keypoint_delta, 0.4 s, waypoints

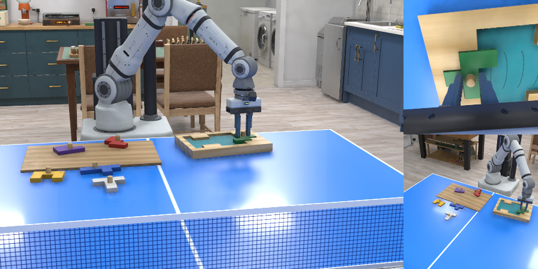R 143 516 1967, 0 100 1, -94 0 -33, 26. Camera 581, 0 26 97, 100 0 0

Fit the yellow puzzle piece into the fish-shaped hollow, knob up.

R469460482518501500484501501
